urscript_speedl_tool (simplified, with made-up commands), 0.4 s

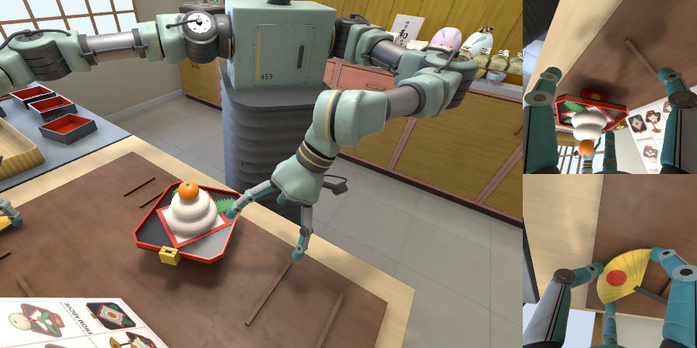R -604 481 381, 0 100 0, 60 0 -80, 88, tips 0 -19 147, 59 35 146, -59 35 146. L 39 391 337, -37 93 -6, 59 19 -79, 142, tips 0 82 146, 71 -41 147, -71 -41 146. Base. Camera 515, 3 63 78, 100 -5 0

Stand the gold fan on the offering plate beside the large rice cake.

right: speedl(in_tool([0.013, 0.025, -0.086, 0.00, 0.01, -0.91]), a=5)
right: rq_move(124)
right: set_thumb([0.000, 0.000, 0.000])
right: set_index([0.000, 0.000, 0.000])
right: set_middle([0.000, 0.000, 0.000])
left: speedl(in_tool([0.000, 0.000, 0.000, 0.00, 0.00, 0.00]), a=5)
left: rq_move(1)
left: set_thumb([0.000, 0.000, 0.000])
left: set_index([0.000, 0.000, 0.000])
left: set_middle([0.000, 0.000, 0.000])
set_base([0.000, 0.000, 0.000])
